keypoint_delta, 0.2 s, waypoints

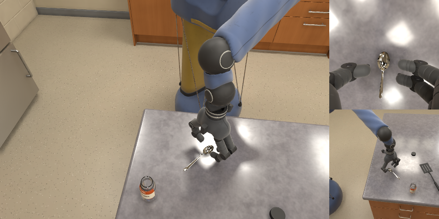R 130 721 454, -1 100 0, 65 0 -76, 47, tips 0 -36 159, 15 34 160, -15 34 160. Camera 758, -2 76 65, 100 2 0

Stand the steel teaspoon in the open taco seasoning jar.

R500503498499499509502500499t500500500i500500501m500500501
